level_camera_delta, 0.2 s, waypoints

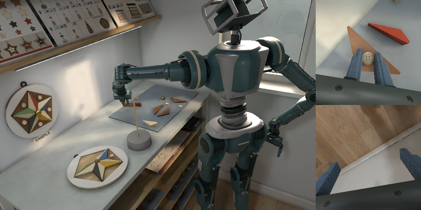R 645 1070 1234, -2 100 0, -61 -1 79, 110. L -278 760 1457, 3 85 53, 100 1 -7, 21. Base. Camera 1700, -4 48 88, 100 8 0

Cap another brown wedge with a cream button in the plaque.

R500500500 L495485476500512499479 B500500500
